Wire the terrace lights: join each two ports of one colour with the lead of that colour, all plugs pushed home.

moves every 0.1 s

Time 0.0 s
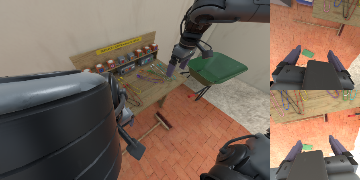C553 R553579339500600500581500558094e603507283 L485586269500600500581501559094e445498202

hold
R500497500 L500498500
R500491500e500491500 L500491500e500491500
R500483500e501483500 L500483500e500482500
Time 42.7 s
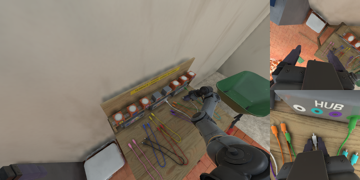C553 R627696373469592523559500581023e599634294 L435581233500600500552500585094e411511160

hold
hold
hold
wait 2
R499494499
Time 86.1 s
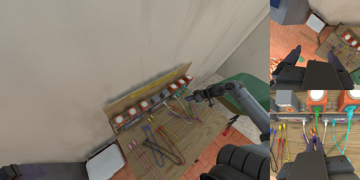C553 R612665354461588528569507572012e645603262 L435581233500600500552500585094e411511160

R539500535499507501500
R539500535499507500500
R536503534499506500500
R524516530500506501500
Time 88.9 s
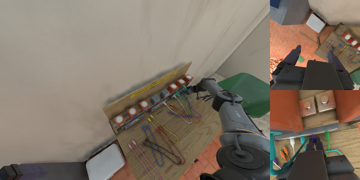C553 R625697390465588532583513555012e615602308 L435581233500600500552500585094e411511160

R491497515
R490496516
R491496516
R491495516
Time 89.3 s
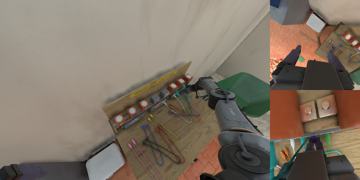C553 R624697392466589530583513555012e610602311 L435581233500600500552500585094e411511161

R491496515
R494497511
R496499507
R498499504
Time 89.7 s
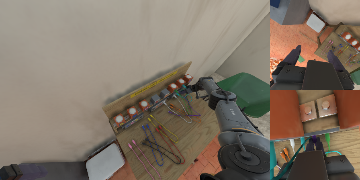C553 R625697392465589531583513555012e612602310 L435581233500600500552500585094e411511161

R498500502
R498500502
hold
hold
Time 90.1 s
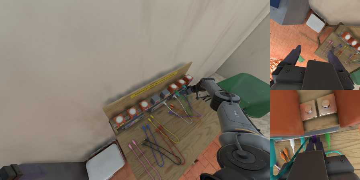C553 R625697391465588533583513555012e614603308 L435581233500600500552500585094e411511160

R498499502501500500513
hold
hold
hold
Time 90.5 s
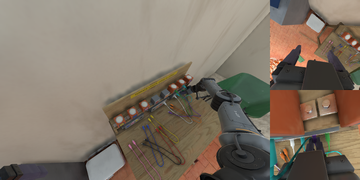C553 R625697391465588533583512555012e615602308 L435581233500600500552500585094e411511160

hold
hold
R502497498
R504491495e509498495
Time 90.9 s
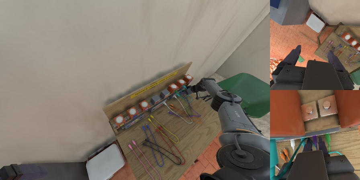C553 R625697391465587533583512555025e616602307 L435581233500600500552500585094e411511160

R505490491499500501500e516496488
R502492488499500501500e525496480
R500492487e527497477
R500491488e523497478
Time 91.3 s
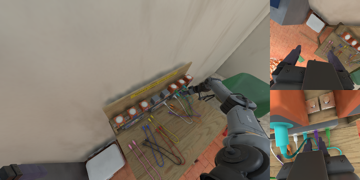C553 R626693386465588533583513555025e625601299 L435581233500600500552500585094e411511160

R499491489e519497480
R499492488e517498481
R497494485e516501478
R495495480e517506473
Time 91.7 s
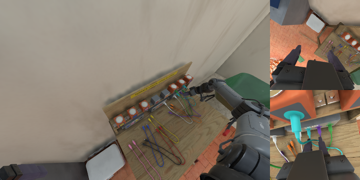C553 R625689381465588533583513555025e633600290 L435581233500600500552500585094e411511160

R494495477e516508470
R495495478e514506472
R495496482501500500500e513500477
R496497487e509499483
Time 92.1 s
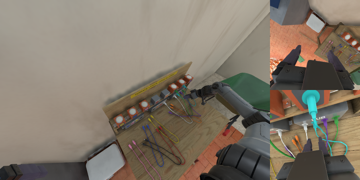C553 R623687371465587533583512555025e640602278 L435581233500600500552500585094e411511160

R498498493e504500492
Re500502499
hold
hold
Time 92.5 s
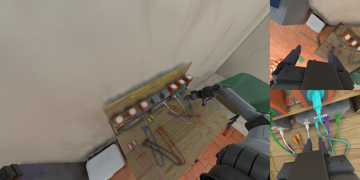C553 R622687370465587534583512555025e641603276 L435581233500600500552500585094e411511160

R500499500 L500499500
R500495500e500495501 L500495500e500496500
R500489500e500488501 L500489500e500489500
R500482501e500482501 L500482500e500482500
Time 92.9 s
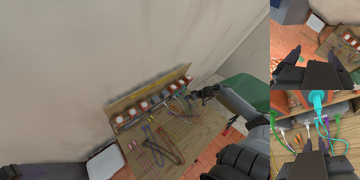C553 R622687369465587533583512555025e641602276 L435581233500600500552500585094e411510160

R500476500e500479500 L500477500e501479500
R500474500e501477499 L500474500e502477500
R500476500e501478500 L500475500e502478500
R500479500e500480500 L500478500e501480500
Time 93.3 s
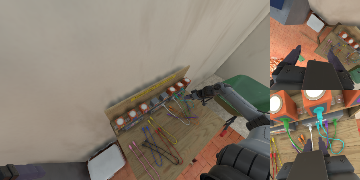C553 R622685370465587534583512555025e641602276 L435579233500600500552500585094e412510160

R500482499e500481501 L500482500e499481500
R500481499e500480501 L500481500e500480500
R500481500e500480501 L500481500e500480500
R500480500e499480501 L500481500e500480500
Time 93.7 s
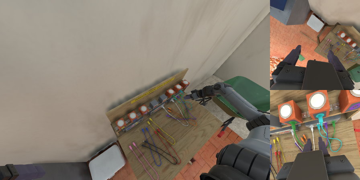C553 R622685370465587534583512555025e641602276 L435579233500600500552500585094e412510160

R500480500e499480501 L500480500e499480500
R500480500e500479501 L500479500e499480500
R500483500e499480501 L500482500e499481500
R500488500e499484502 L500488500e498484500
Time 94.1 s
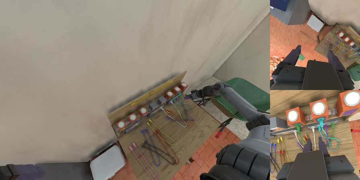C553 R622686370465587533583512555025e641602276 L435580233500600500552500585094e412511160

R500495500 Le498492500
hold
hold
hold
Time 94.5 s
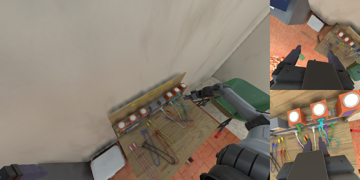C553 R622687370465587534583512555025e641603276 L435581233500600500552500585094e411511160

hold
R495503495500498499500
R488507489499496498500
R480513482499493497500
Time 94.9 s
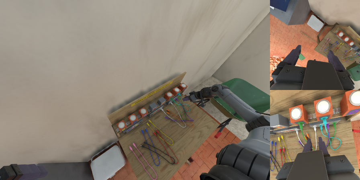C553 R619689366465588531580511558025e641603275 L435581233500600500552500585094e411511160

R473517477499490496500
R468521473499489495500
R466521472499488495500
R466523471499488495500
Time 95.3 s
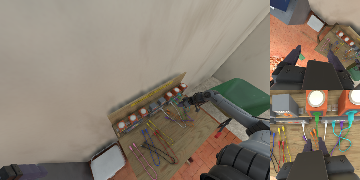C553 R604698355467591524570506571025e641607271 L435581233500600500552500585094e411511160

R468525471499488495500
R470529473499488495500
R473533477499488494475
R477534481499488495500
